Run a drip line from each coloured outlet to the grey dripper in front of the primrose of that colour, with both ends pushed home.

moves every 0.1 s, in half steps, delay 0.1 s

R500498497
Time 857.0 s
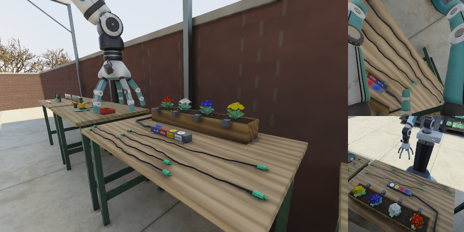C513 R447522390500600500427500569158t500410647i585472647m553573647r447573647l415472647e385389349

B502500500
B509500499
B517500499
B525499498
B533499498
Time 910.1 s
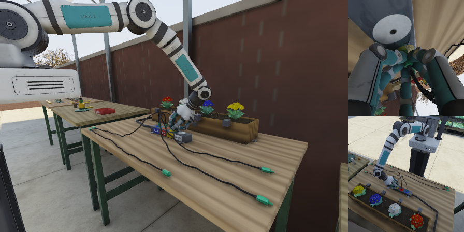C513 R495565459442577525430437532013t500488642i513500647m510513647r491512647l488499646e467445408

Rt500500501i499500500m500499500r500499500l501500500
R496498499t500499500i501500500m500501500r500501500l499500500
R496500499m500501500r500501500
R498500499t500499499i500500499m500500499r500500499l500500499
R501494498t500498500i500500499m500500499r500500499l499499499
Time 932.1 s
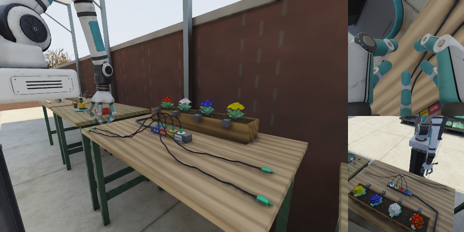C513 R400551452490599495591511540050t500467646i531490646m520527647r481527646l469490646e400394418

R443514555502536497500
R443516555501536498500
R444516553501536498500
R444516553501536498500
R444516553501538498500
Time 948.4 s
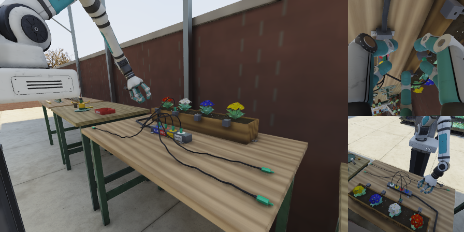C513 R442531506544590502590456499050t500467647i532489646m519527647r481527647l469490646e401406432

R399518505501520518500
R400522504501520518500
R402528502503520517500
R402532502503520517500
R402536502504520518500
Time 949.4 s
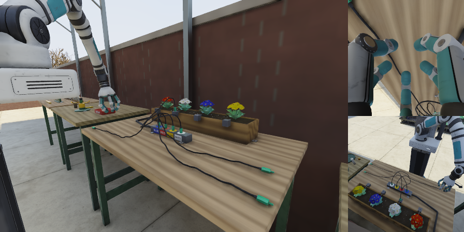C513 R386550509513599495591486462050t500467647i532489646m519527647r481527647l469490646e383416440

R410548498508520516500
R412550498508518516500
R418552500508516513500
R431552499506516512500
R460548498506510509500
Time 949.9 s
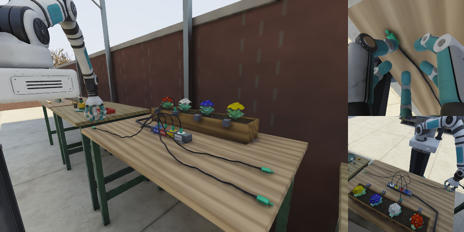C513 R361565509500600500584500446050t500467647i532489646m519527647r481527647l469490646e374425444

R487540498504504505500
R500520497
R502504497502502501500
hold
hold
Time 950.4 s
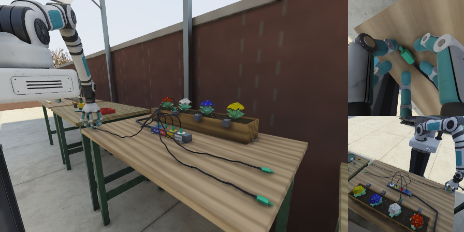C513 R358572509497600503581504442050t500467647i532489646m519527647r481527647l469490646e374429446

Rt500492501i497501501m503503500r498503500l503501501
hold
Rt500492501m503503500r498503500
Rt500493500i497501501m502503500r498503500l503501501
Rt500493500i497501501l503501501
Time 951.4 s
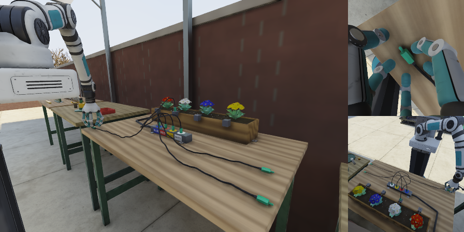C513 R358572509497600503582504442072t500446647i525492648m523531647r477531647l476492648e374429446

Ri497501500l503501500
Ri497501500l503501500
R501500496t500499500i497501500l503501500
R508510493500498500500i497501500l503501500
R514520488i497501500l503501500
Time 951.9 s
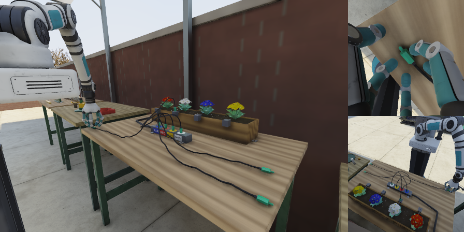C513 R358573509497600503582504443075t500441646i521493649m523531647r477531647l480493648e374430446

R513520489i497501500l503501500
R508512493i497501500l503501500
R504506495i497501500l503501500
R502504494l503501500
Ri498501500l503501500
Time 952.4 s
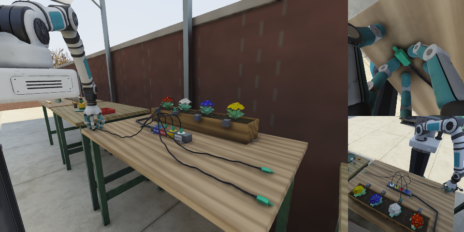C513 R360576508497600503582504443075t500441646i517494649m523531647r477531647l483494648e375431447

Ri498501500l503502500
hold
Ri498501500l503503500
Rl502502500
hold
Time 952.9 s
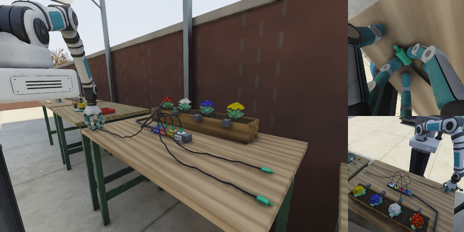C513 R360576508496600503582505443075t500441646i516495649m523531647r477531647l486496649e375431447

R502506494500500500500t500502500i495502498m499499500r501498500l504501498
R502504494504500505500t500505500m497496500r503496500
R503504492506500512500r503496500
R505500494511500518500t500505500i496501498m497496500r503496500
R504498495515500521500t500505500m497497500r503496500
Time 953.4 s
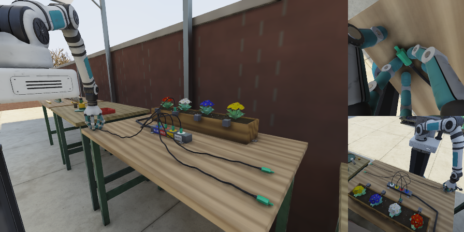C513 R361575507489599508581514443067t500446646i515496649m521528646r480528646l487497648e378429446

R502498497515500521500t500505500m497497500r503496500
R502498497515500521500t500505500m497497500r502497500
R502498497513500519500t500505500m498497500r502497500
R504498495513500519500t500505500m498498501r502497501
R501498496515500521500t500505500m498498501
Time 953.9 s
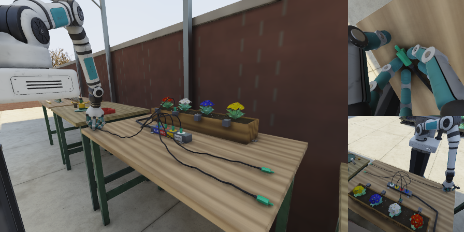C513 R361575507471594520577535446052t500453646i515496648m517522646r484522646l487497648e384426446

R502500497515500521500t500505500m498498501r502497501
R502500497518500523500t500505500m498497500r502497500
R502502497520500527500t500505500m498497500r503497500
R502502497522500531500t500505500m498497501r503497500
R504500495522500534500t500505500m498498501r502498501
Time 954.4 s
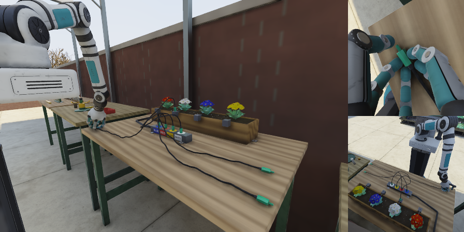C513 R361574507451580534566560454038t500461646i515496648m513516645r488516646l487497648e392429448

R504498498523500532500t500505500m498499501r502498501
R502496497522500531500t500505500m497498501r502497501
R502494497520500530500t500505500m498497500r503497500
R502494497520500527500t500505500m497497500r503496500
R502494497516500519500t500505500m500501500r501499500
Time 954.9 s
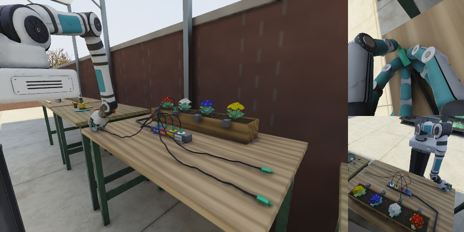C513 R361573507432556547546583468028t500468647i515495648m510514647r490513647l487496648e401440451

Rt500505500m500501500
R500498497502500504500t500505500
R498498499t500505500r500500499
Rt500505500
R500496497t500505500
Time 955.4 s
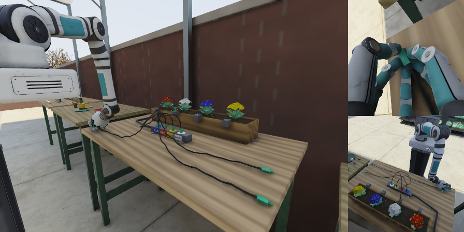C513 R361573507429551549542586471024t500476647i515495648m511515647r490514647l487496648e402442452

Rt500505500
R500494497t500505500
R500492497t500501499i494501497m499498499r502498499l506501497
R502486497500500497500t500507496i485504491m493490493r508490493l515504491
R514474495494496491500t500512493i476507485m488483488r513483488l524507485
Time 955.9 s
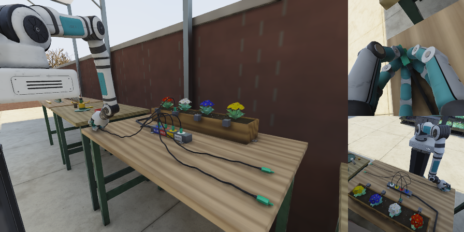C513 R361571507430552549543586471019t500481646i515496648m510514646r491513646l487497648e402440451

R527460487491490486500t500515491i472509481m486481485r514481484l527508480
R544448478489488482500t500512493i472509481m486483487r513482486
R555444469488488479500i472509480r513483486l527509480
R564444460488488479500t500510495i474509482l525509482
R570444455487488481500
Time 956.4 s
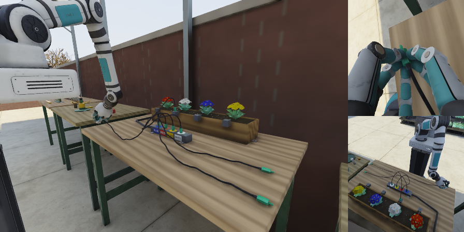C513 R374559500436568536560574468013t500485644i514496648m509512645r492510645l488496647e407421442

R575446448489488482500
R577448445490488480500i473509481
R579450444490488480500
R580452442490488480500
R584458440491488481500
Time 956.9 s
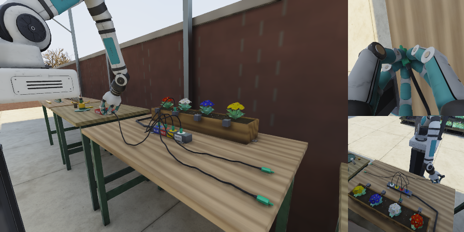C513 R396545486446581523575558469013t500485644i514496648m509512645r492510645l488497647e413404427

R585462438493488480500t500509495i473509480m486484487r514484487l526509481
R585468438491488478500
R587472440491488478500
R588474438493488480500
R588476438493488480500
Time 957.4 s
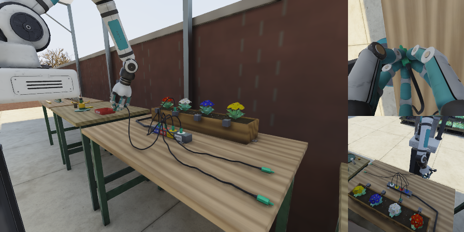C513 R420537469461591512588541475013t500485644i514496648m509512645r492511645l488497647e417394413

R589480436493490480500
R589484436493490480500
R591486438495488479500
R589486439495488479500m485485487
R589488436494488478500
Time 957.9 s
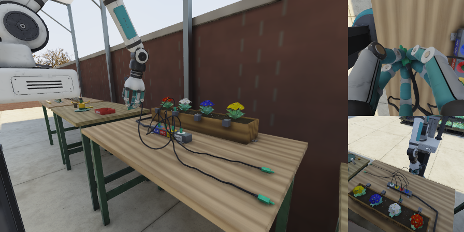C513 R445533452478597505596523483013t500485644i514496648m509512645r492511645l488497647e421390402

R591490438495488476500
R592490439497490478500
R593492442497490478500
R595492446497488478500t500508495i472509479r515485486l526510480
R597494449497488478500
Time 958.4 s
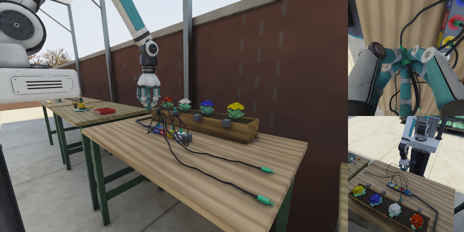C513 R471530437498600501600502493014t500485644i514496648m509512645r492511645l488497647e424388395

R599494453497488478500
R601496457499488477500
R603496464501488476500
R605498473501488476500
R606500484501488476500
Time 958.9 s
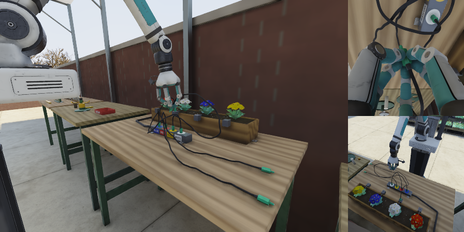C513 R500529427519598502598481504014t500485644i514496647m509512645r492511645l488497647e432390391

R608502495501488476500
R607506509501488476500t500507496m485485487
R605508520502490477500
R601508527504490478500
R597510529504488478500t500507497r515485486l527510480
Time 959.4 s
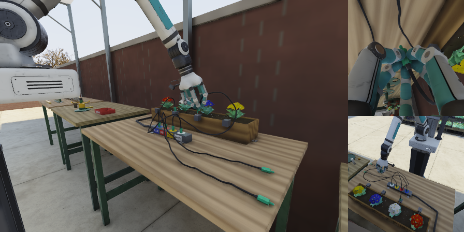C513 R530531430539592506591461513014t500485644i514496647m509512645r492511645l488497647e444399394

R595514530504488478500
R589516531504490478500
R576520531505490479500i472510479
R565522530504490481500
R551520525505492484500m484486487
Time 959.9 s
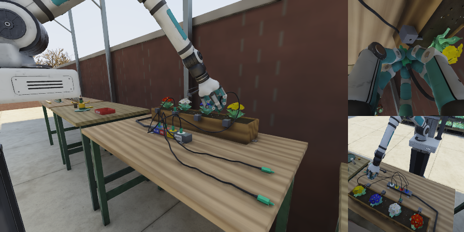C513 R553536439554583514580444521014t500485644i514496647m509512645r492511645l488497647e454412398

R536516519504494488500
R523512512502494491500
R511504505502498494500
hold
R498498499
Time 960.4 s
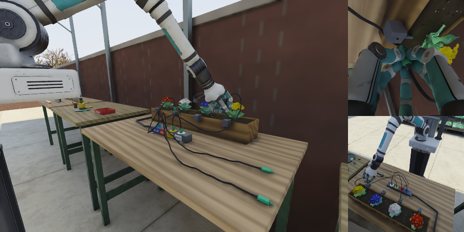C513 R559539442559579517576438522014t500485644i514496647m509512645r492511645l488497647e458416400

hold
hold
Ri471509478r516485486l527511479
hold
hold
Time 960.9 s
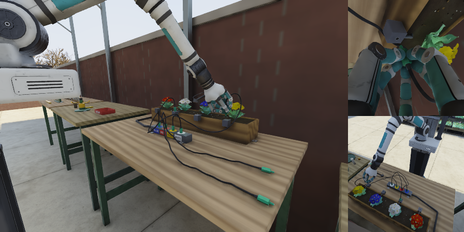C513 R559539442559579517576438522014t500485644i514496647m509512645r492511645l488497647e458417400

R496498499
hold
hold
hold
R500504497500500503500t500506497
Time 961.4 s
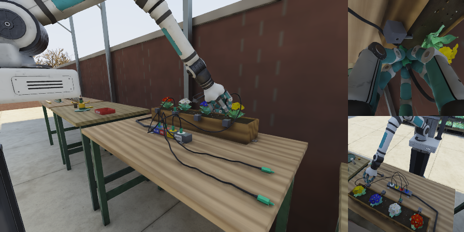C513 R559539442559579517576438522014t500485644i514496647m509512645r492511645l488497647e458416400

R500508497498498506500
R501510498497498508500
R501510498500500507500
R500510497
R500510497
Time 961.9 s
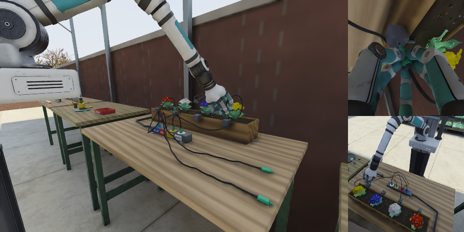C513 R559542442555582517579443523014t500485644i514496647m509512645r492511645l488497647e459419400

R504508498t500505497i470510477l528511478
R507508498
R504510498
R500514497
R497520498t500505498m484486488r516486487
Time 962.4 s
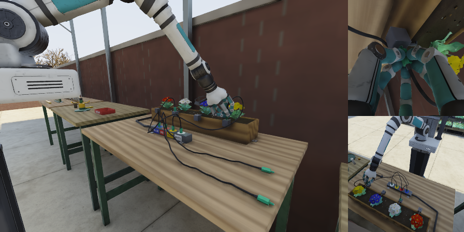C513 R560544442555582517578442523014t500485644i514497647m509513645r492511645l488497647e461421400

R498528499m484487488
R498532499
R498536499t500510494i474507482m487481486r513481486l526506482
R501530498i474505483l526504483
R501526498
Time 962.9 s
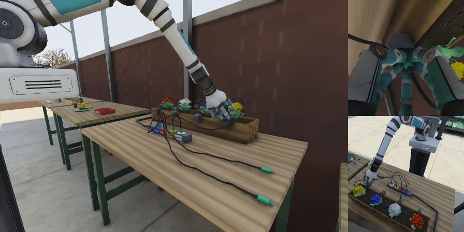C513 R560547442556581517578442523014t500488642i514500646m508515646r492513646l488501646e462424401

R501516498
R501506498m488479485
R501496498
R501490498
R500490500
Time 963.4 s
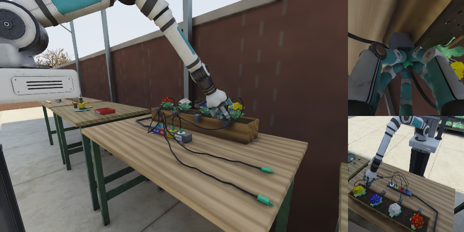C513 R560547442555582517579443523013t500487643i514498647m508514646r492511646l488499647e461423400

Ri474507483m488482486r513483486l526507483
hold
hold
R501504498
R501514498
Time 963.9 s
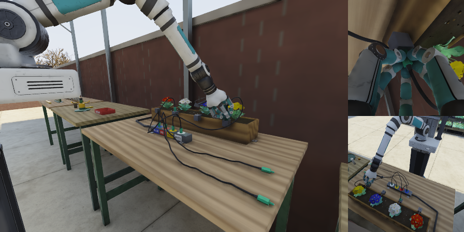C513 R560547442555582517579443523013t500486643i514498647m508513646r492511646l489499647e461422400

R501524498
R500532500
R500532500i474505483m488480485r512481485l526504482
R501530498
R501522498
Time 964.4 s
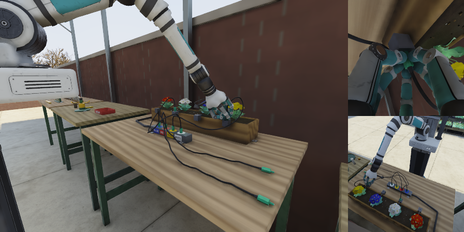C513 R560547442556581518578442522014t500488642i514500646m508515646r492513646l489501646e462424401

R501512498
R501502498
R501496498
R500494500
hold
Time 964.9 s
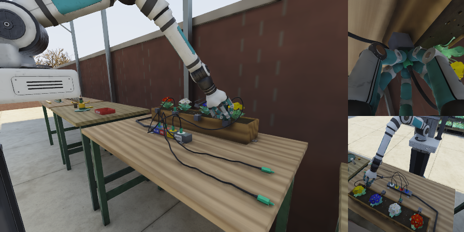C513 R560547442555582517579443523013t500487643i514498647m509514646r492512646l488499647e461423400

Ri474507483m487482486r513483486l525506483
hold
Rt500507496i480505487m490486490r510487490l520505487
R501498498t500502499i493502496m497495497r503495497l507502496
Rt500499500i500499500m501500500r499500500l500499500
R501500498
Rt500499500i500500499m500500499r500501500l499500500
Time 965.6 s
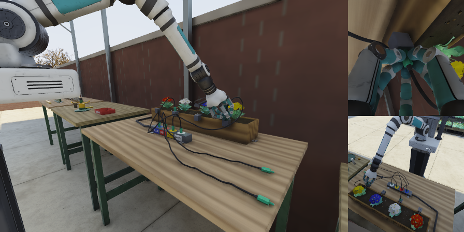C513 R560547442555582517579443523017t500485643i515497648m510515647r491513647l487498648e461422400

R498500499i500500499m500500499r500501499
R497496498499500502500t500497500i502499499m501502499r499502499l498499499
R494486495499500504500t500490501i508497499m504506499r495507499l492496498
R489478495498500506500t500483503i514493499m508509500r492511500l486493499
R484470491497498510500t500484503i514494500m508510501r492511501l484493500
